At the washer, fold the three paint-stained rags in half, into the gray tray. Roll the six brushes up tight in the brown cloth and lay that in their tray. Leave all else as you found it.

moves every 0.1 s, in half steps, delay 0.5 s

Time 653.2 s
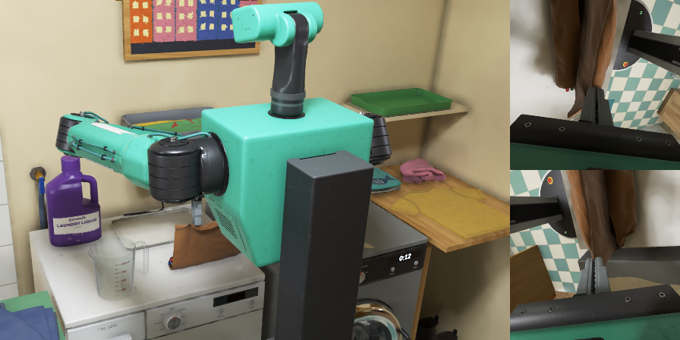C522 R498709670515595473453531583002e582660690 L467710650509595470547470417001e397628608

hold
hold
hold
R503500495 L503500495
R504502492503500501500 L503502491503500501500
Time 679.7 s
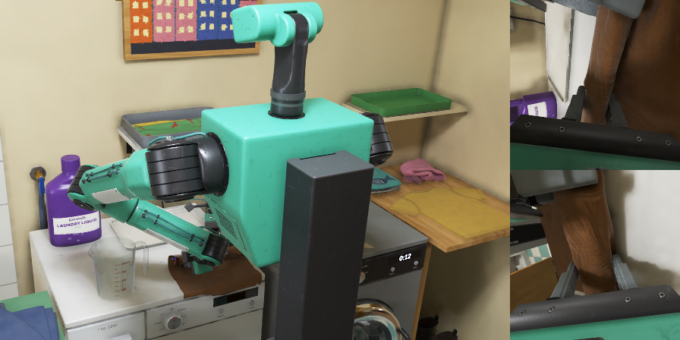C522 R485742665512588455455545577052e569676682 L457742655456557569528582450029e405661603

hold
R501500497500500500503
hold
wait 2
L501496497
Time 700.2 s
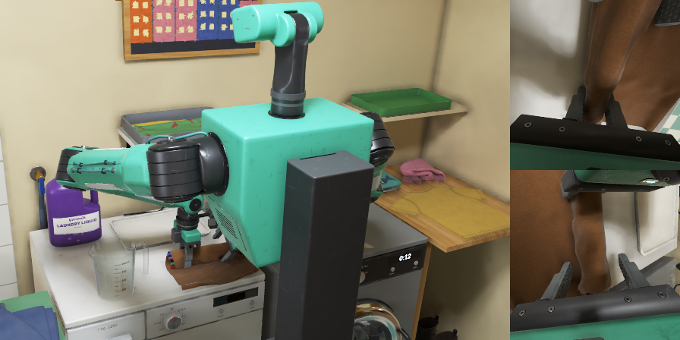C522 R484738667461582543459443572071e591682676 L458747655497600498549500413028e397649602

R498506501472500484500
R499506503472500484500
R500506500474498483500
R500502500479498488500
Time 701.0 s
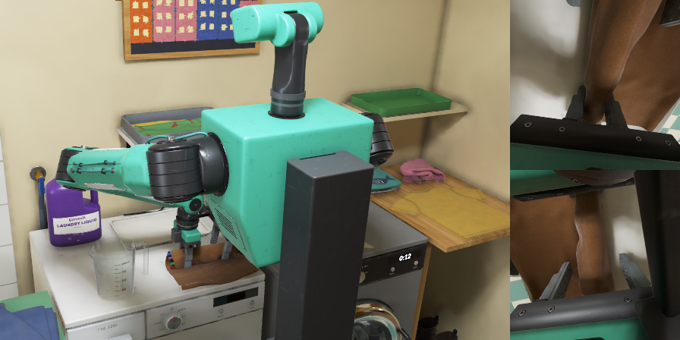C522 R483740668484599504451489586074e584675681 L458747655497600498549500413028e397649602

hold
hold
hold
R499500498
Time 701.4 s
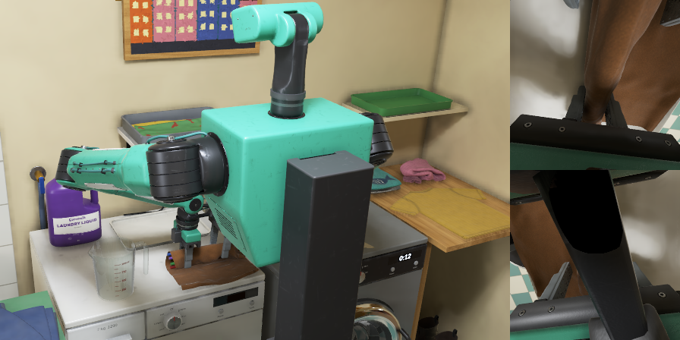C522 R483740668490599494451500587074e581675682 L458747655497600498549500413028e397649602

R499502498
R501504497
R503506495
R503506495
R503508495
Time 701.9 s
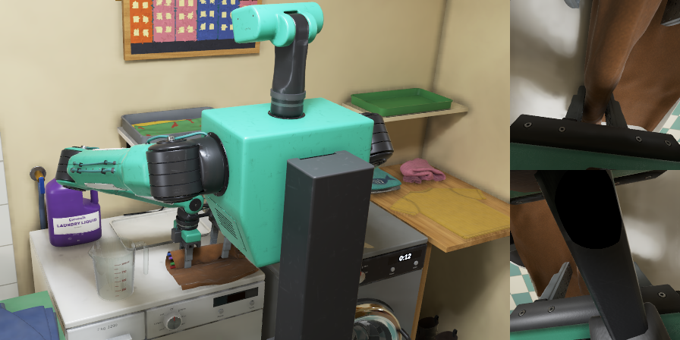C522 R483740668489599494450500587074e581675682 L458747655497600498549500413028e397649602

R501508496
R501508497
R499508498
R499510498
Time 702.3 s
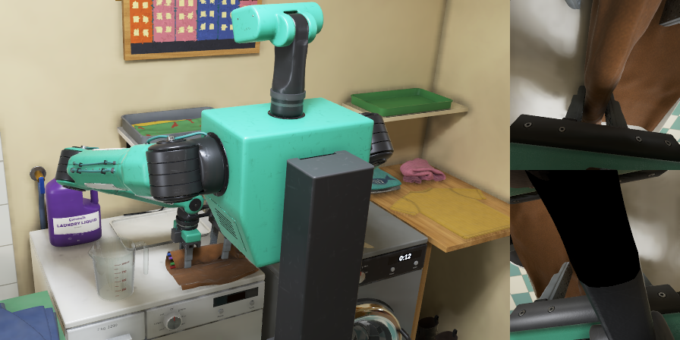C522 R483742668489599494450500587074e581675682 L458747655497600498549500413028e397649602

R501510497
R501506497
R501504497
hold
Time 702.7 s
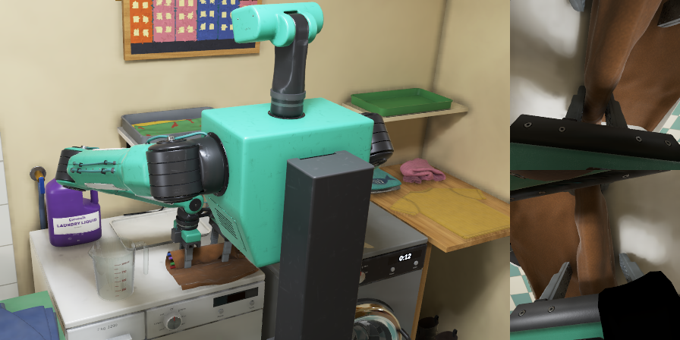C522 R484744667489599494450500587074e581676681 L458747655497600498549500413028e397649602

hold
hold
hold
hold
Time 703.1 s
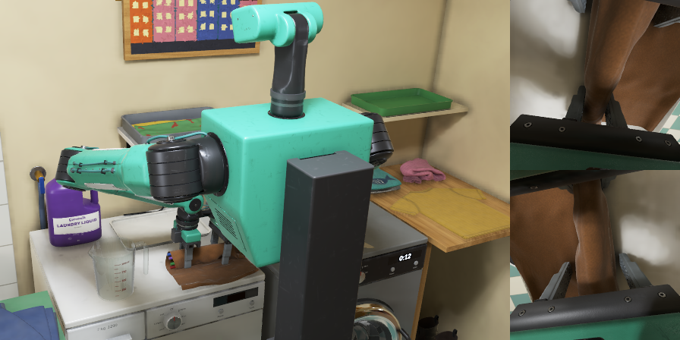C522 R484746667489599494450500587074e581677681 L458747655497600498549500413028e397649602

hold
R500498500500500500497
hold
R501498497500500500497
hold
R501500497500500500497
hold
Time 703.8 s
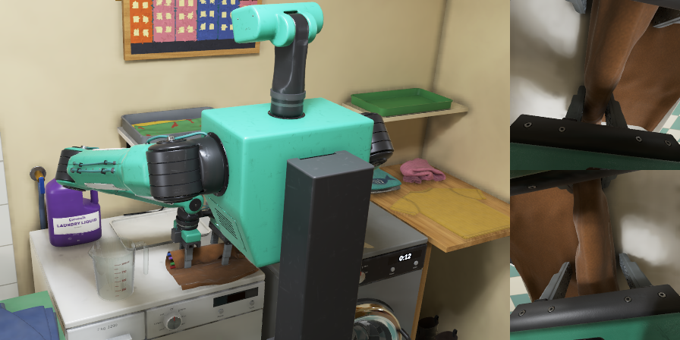C522 R484746667489599494450500587071e581677681 L458747655497600498549500413028e397649602

R499498498500500500497
hold
R500498500500500500497
R499498503
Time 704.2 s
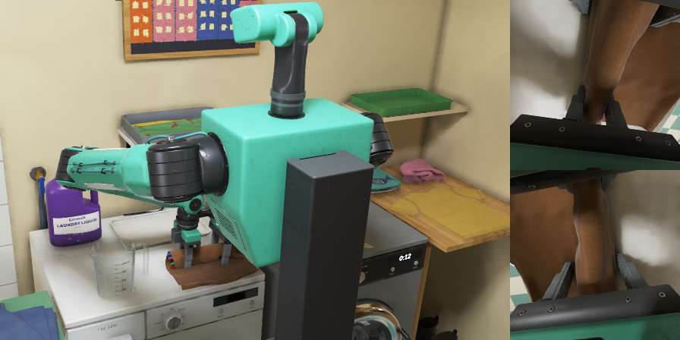C522 R484746667489599494450500587065e581677681 L458747655497600498549500413028e397649602

R499498503500500500497
R498498501
R498498501500500500497
R497498503
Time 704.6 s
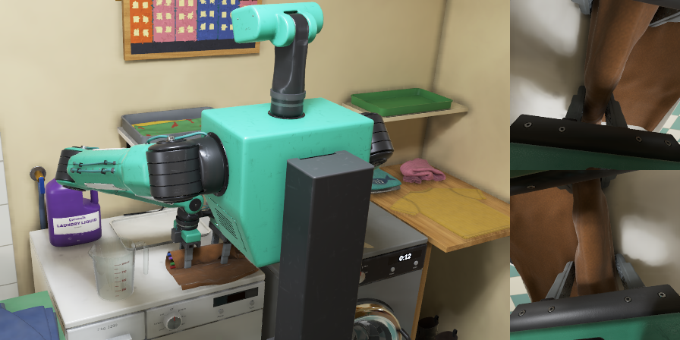C522 R484746667489599494450500587059e581677681 L458747655497600498549500413028e397649602

R497498503500500500497
R499498503
R499498503502500499497
R499498503
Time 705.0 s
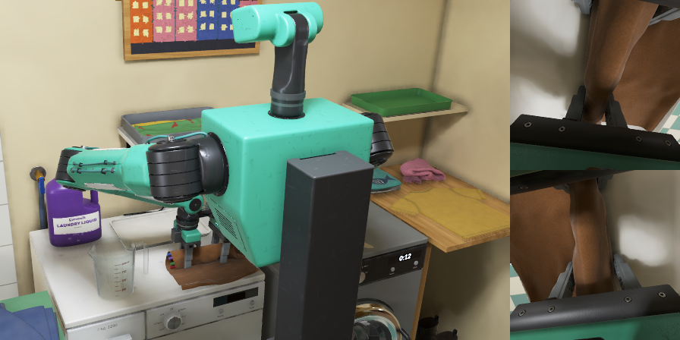C522 R483746668489599494450500587053e580677681 L458747655497600498549500413028e397649602

R499498503500500500497
R500498500
R500498500501500502497
hold
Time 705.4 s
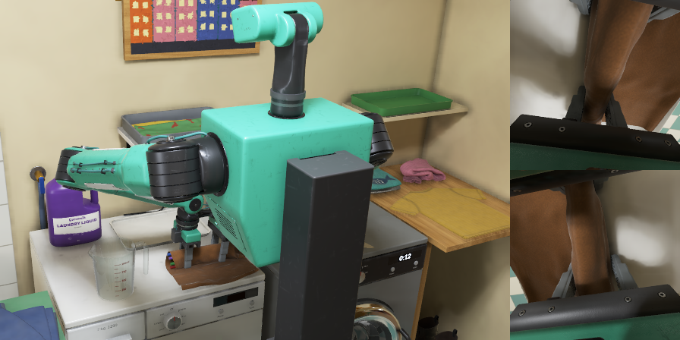C522 R483746669489599494450500587047e580677681 L458747655497600498549500413028e397649602

R501498497500500500497
hold
R499498498500500500497
hold
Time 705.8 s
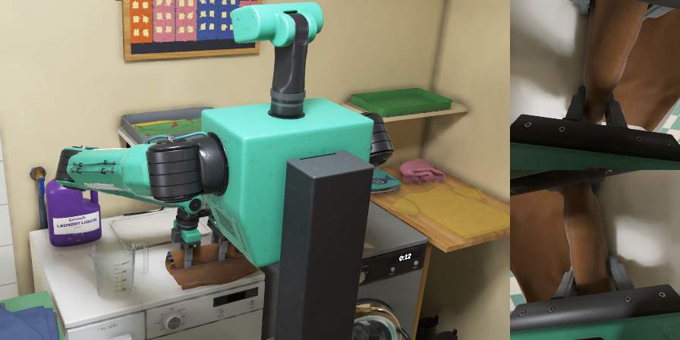C522 R482746670490599494450500587041e579677681 L458747655497600498549500413028e397649602

R501498497500500500497
hold
hold
R500500500502500499497
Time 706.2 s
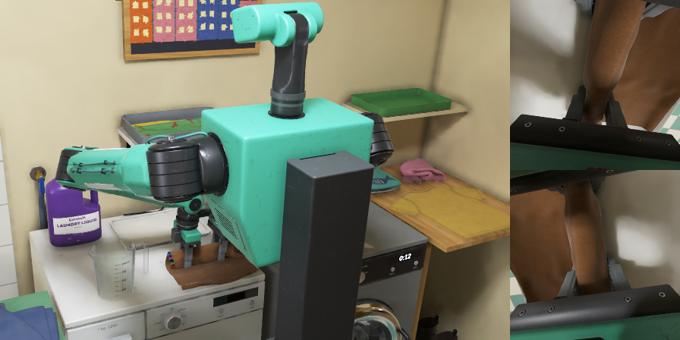C522 R482746670489599494450500587035e580677681 L458747655497600498549500413028e397649602

hold
R499498498500500500500
L501498497500500500497
L502498499500500500496
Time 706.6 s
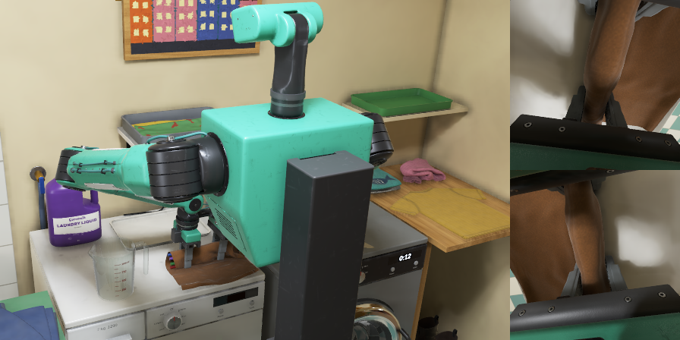C522 R482746670489599494450500587032e580677681 L458747655497600498550500413028e397649602

R501498497500500500497 L502498499500500500508
R501498497500500500496 Le501494504
hold
hold
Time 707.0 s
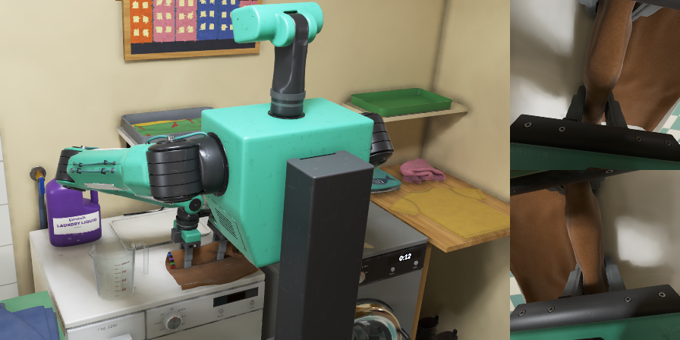C522 R482746670489599494450500587029e579677681 L458747655497600498549500413028e397649602

hold
hold
R500498500505500503500 L501498497505500503500
R500496500511500507500 L501496497510500505500
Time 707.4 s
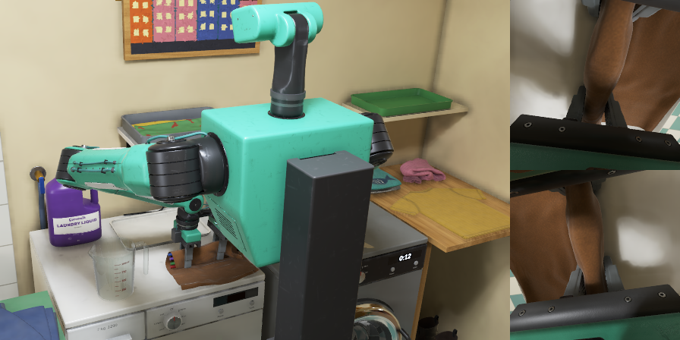C522 R482746670489599494450500587026e579677681 L458747655497600498550500413027e397648603

R500496500516500510500e509496501 L500496500515500508500
R500494500518500511500 L500494500520500510500
R498494501521502512500 L500494500523500512500
R498494501523502514500 L499494498521500512500
R500494500523500512500 L499494498521500512500
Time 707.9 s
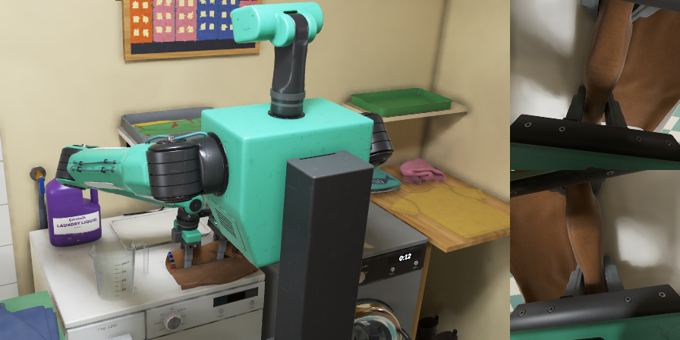C522 R482746670488599496450498587026e580677681 L458747655495600500550503413027e397648603

R500494500521500512500 L500494500523500512500
R500494500521502512500 L500494500523500512500
R499494498523502514500 L499494498521502512500
R500494500523500514500 L499494498521500512500e508506506
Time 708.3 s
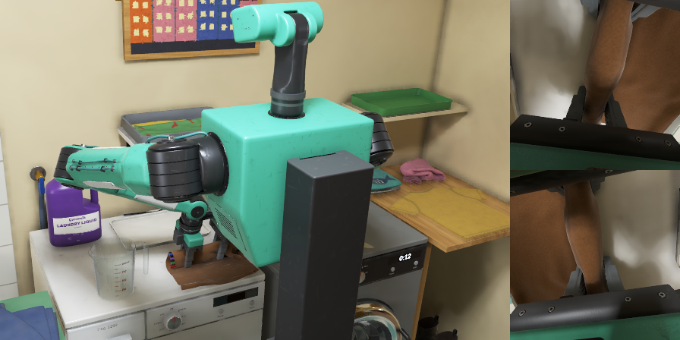C522 R482745670480597510451481585026e583677681 L457746655488598515549519415027e396647602

R500492500523500512500 L499494498521500512500
R500494500521502512500 L500494500521500512500
R500494500521502512500 L501494497521500512500
R500494500523500512500 L501494497523500512500
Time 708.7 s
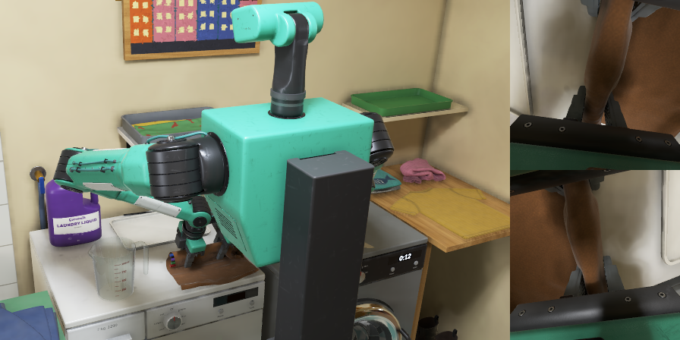C522 R482744670472593525454464581026e586678679 L457745656479593530547537419027e397649602

R501494497523500514500 L501494497523500514500
R501494497521500514500 L501494497521500514500
R501496497521502512500 L501496497521500512500
R500494500523502512500e503512489 L501494497521500512500
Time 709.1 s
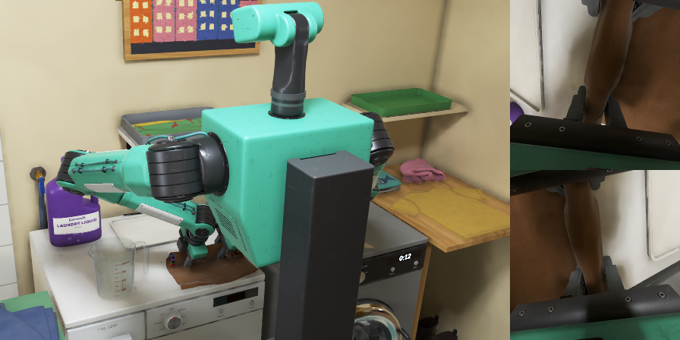C522 R482744671463584539458447574026e589681676 L457744656471585544542553426027e398651602

R499494498523500514500 L501496496521500512500
R499494498521500514500 L501496497523500512500
R501496497521502512500 L501496497521500512500
R501496497518502509500 L501496497518500509500e507528489
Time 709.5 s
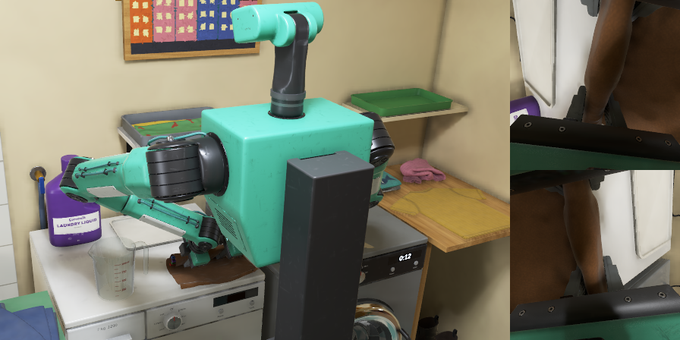C522 R482743670456573552463433564026e592684673 L457743656463574557537568436027e400656602

R499496498513500508500 L501496497513500506500e501528483
L499496496508500504500
L499498498
hold
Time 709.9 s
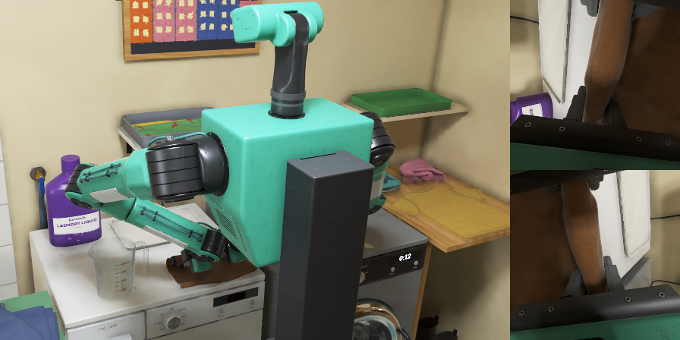C522 R482742671450560562470420552027e593687670 L457742656457560568530580448027e403660602

L501500497498500501508
L501498497
hold
R501496497500500500505
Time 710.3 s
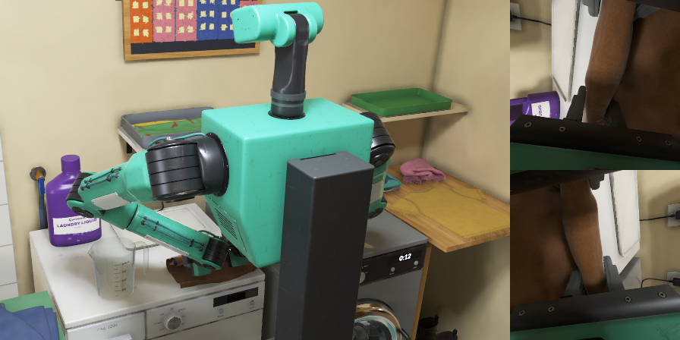C522 R482742670447553567473415546027e594690668 L457742656455553572527585455029e404665600

hold
R501494497500500500510
R503492495
R506490492500500500507
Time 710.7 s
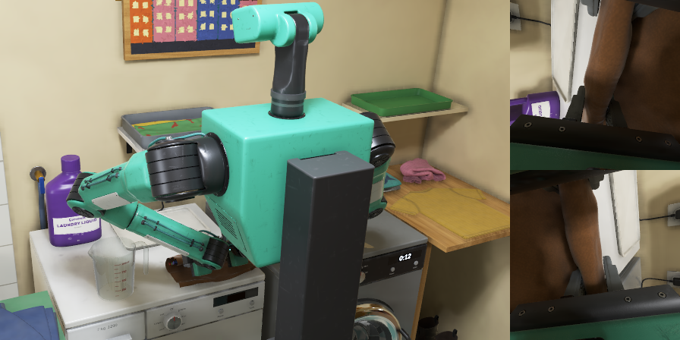C522 R482742670447553567474415546026e593690668 L457742656455553572526585454028e404665600

R505488490
R506490487497500499509
R506490486494500496500
R508490485492500494507
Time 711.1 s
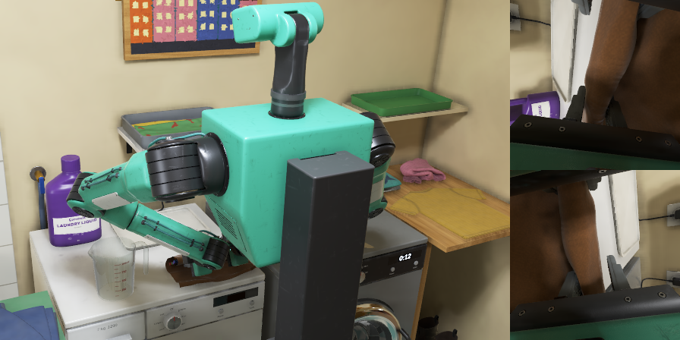C522 R482741670447553567474415546037e594689668 L457742656455553572526585454028e404665600

R508490485489500493500
R506492487487500492505
R503494491480500490500e491484518
R501496496475500487504
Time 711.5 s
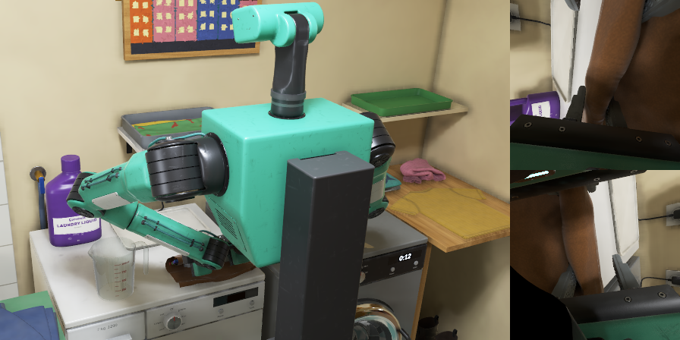C522 R483739668448554566473416547053e595689668 L457742656455553572526585454028e404665600

R499496498474500485500
R499498498474500483504
R499496498472500484500
R501498497472500484500
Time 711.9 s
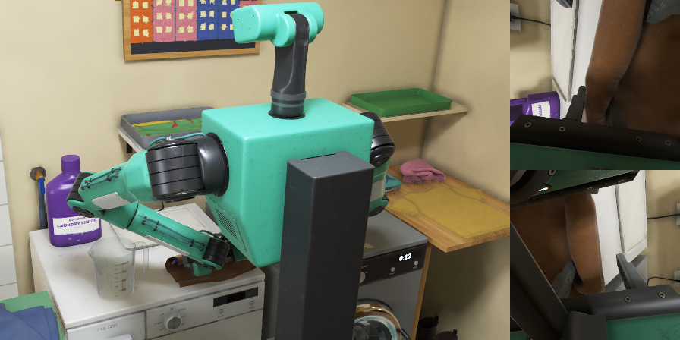C522 R485738666451563561468422555065e595688669 L457742656455553572526585454028e404665600

R501500497472500484500
R499502498472500484500
R498504501472500484500
R500506500472500484503
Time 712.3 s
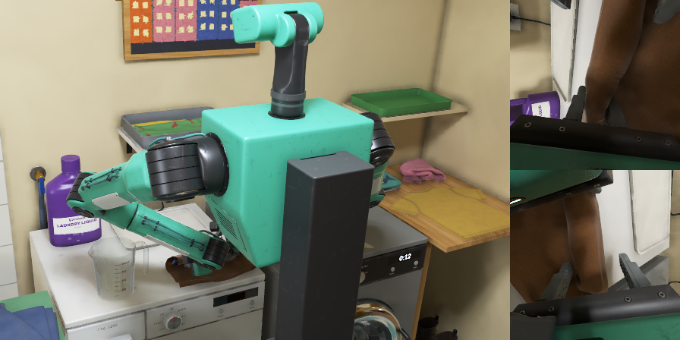C522 R484737666459578547461439569073e593684673 L457742656455553572526585454028e404665600

R500506500472500484500
R499506498472500484500e477484514
R498504501472500484500
R500504500474498485500
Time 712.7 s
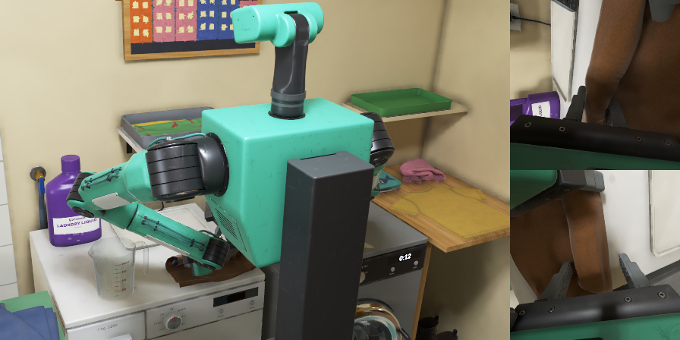C522 R485738666469591529455459579073e590680677 L457742656455553572526585454028e404665600

R499502498479498488500
R499502498484500490500
hold
R501498497497500499500
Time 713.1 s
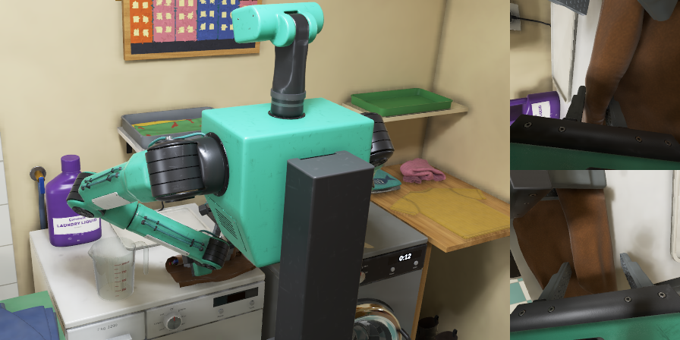C522 R484739666481598509451483586076e586678680 L457742656455553572526585454027e404665600

hold
hold
hold
hold
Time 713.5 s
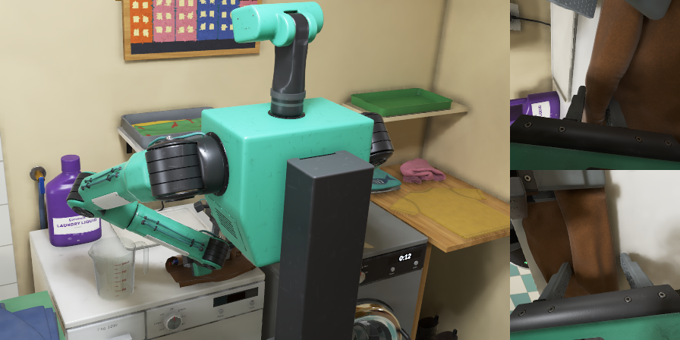C522 R484740667489599495450499587076e582676681 L457742656455553572526585454028e405665600

hold
hold
hold
hold
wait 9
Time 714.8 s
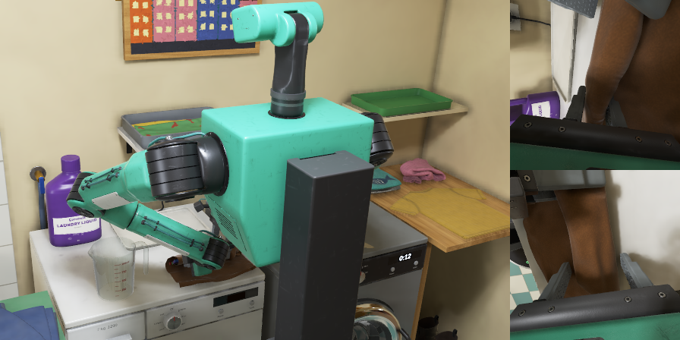C522 R484740666489599494450500587076e582676681 L457742656455553572526585454027e405665600

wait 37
R499500498
R499502498501500502503
R499506498503500501500
R501508497
R501508497503500501500
R501508497
R501508497503500501500
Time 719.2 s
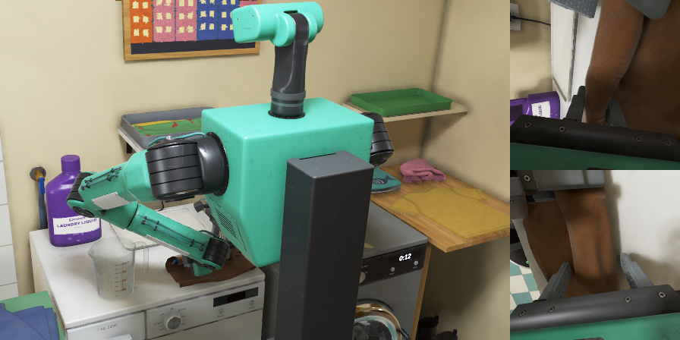C522 R484740666489599494450500587076e582676681 L457742656455553572526585454027e405665600

R499508498503500501500 L501498497502500499508
R500508500503500501500
R500508500
R499508498
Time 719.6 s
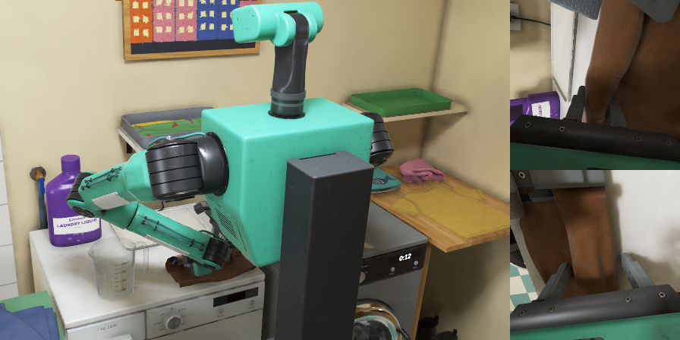C522 R484742666488599496450498587079e582677681 L457742656455553572526585454027e405665600

R499506498
hold
hold
R501498497
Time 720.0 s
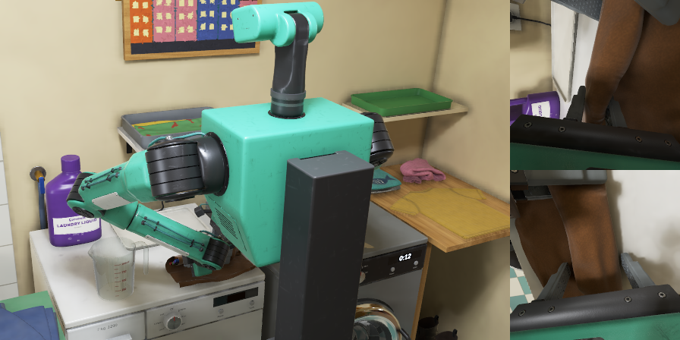C522 R484744666487599497450496587079e582678680 L457742656455553572526585454027e405665600

hold
R501500497
R499502498
R499502498
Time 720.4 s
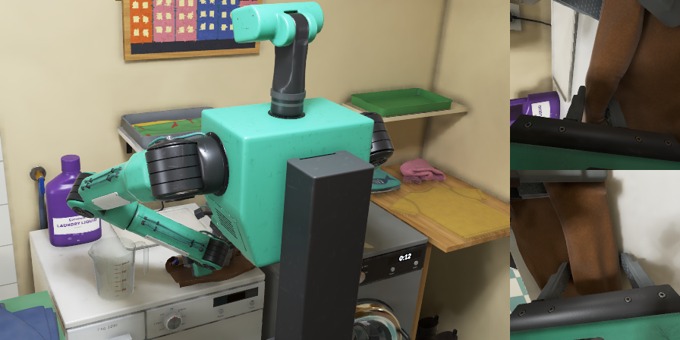C522 R484746667487599497450496587079e582678679 L457742656455553572526585454027e405665600

R499502498
R501502497
R503502495
R504502492
R503502491
R505502490
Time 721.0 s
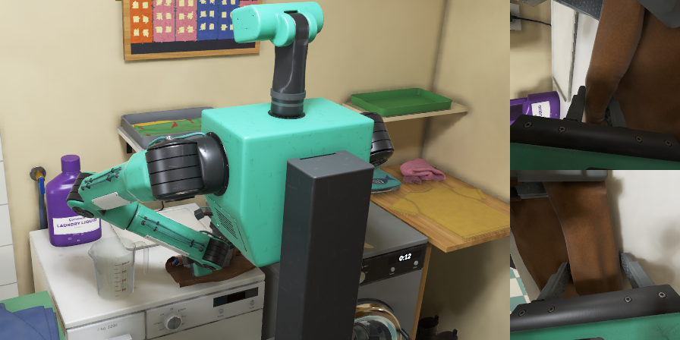C522 R484746667487599497450496587079e582679679 L457742656455553572526585454027e405665600

R505502488503500501500
R507502489
R507504489
R507504489
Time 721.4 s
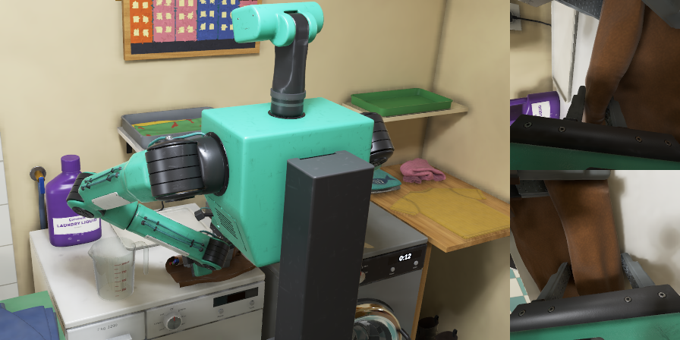C522 R484747666487599497450496587079e582679679 L457742656455553572526585454027e405665600

R506502487
R506502487
hold
hold
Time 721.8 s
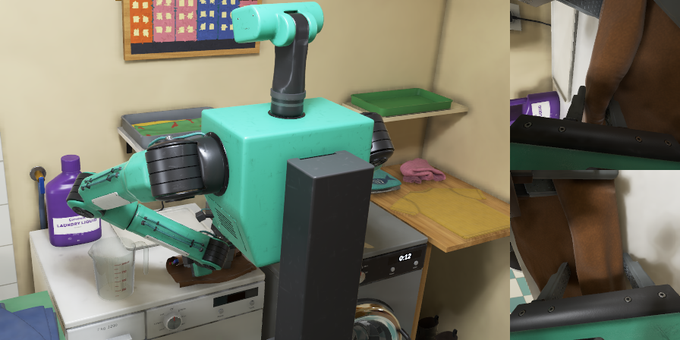C522 R485747664487599498450495587079e583679679 L457742656455553572526585454027e405665600

R503502497500500500500
hold
R501502497
hold
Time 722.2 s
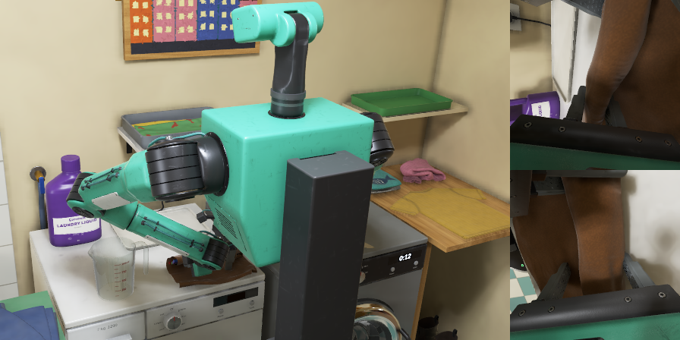C522 R486747662487599498450495587079e584680678 L457742656455553572526585454027e404665600

R501500497499500498500
R503498497494500496497
R503496501
R497496505497500499497
R494498508
R494500508500500500497
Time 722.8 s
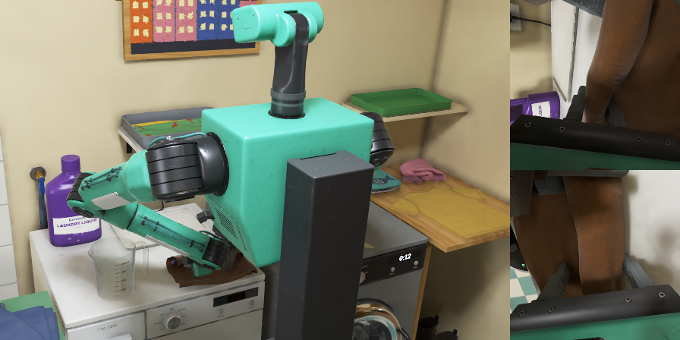C522 R486747662487599497450496587079e584680678 L457742656455553572526585454027e404665600

R494500508
R496498506500500500497
R497498505
R497498503500500500497
